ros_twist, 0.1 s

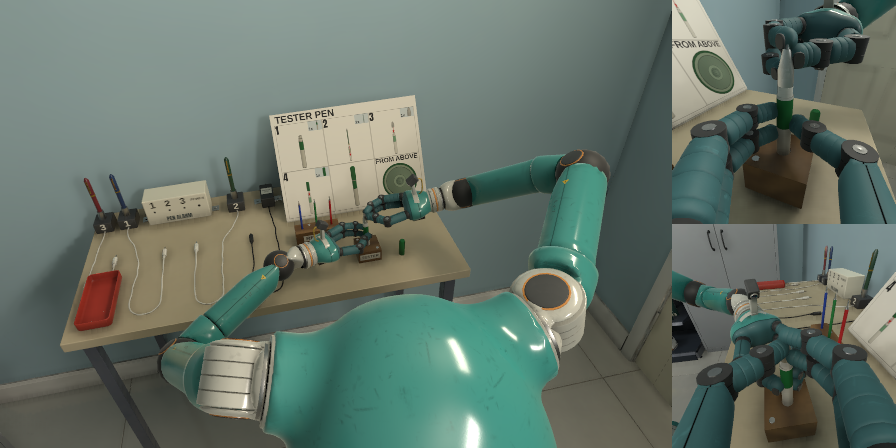R 569 -66 127, 9 98 -17, 100 -9 0, 0, tips 0 -4 142, 12 4 145, -12 9 145. L 568 -50 72, 34 -94 -5, -94 -34 0, 7, tips 0 12 145, 12 -12 146, -12 -11 146. Base. Camera -361 136 863, 78 -10 -62, -17 -98 -6

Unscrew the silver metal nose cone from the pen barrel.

right_twist: {linear: {x: 0.012, y: 0.001, z: 0.000}, angular: {x: -0.01, y: 0.02, z: 0.64}}
right_gripper: {position: 0.000}
right_thumb: {thumb_x: 0.000, thumb_y: 0.000, thumb_z: 0.000}
right_index: {index_x: 0.000, index_y: 0.000, index_z: 0.000}
right_middle: {middle_x: 0.000, middle_y: 0.000, middle_z: 0.000}
left_twist: {linear: {x: 0.000, y: 0.000, z: 0.000}, angular: {x: 0.00, y: 0.00, z: 0.00}}
left_gripper: {position: 0.000}
left_thumb: {thumb_x: 0.000, thumb_y: 0.000, thumb_z: 0.000}
left_index: {index_x: 0.000, index_y: 0.000, index_z: 0.000}
left_middle: {middle_x: 0.000, middle_y: 0.000, middle_z: 0.000}
cmd_vel: {linear: {x: 0.000, y: 0.000}, angular: {z: 0.00}}
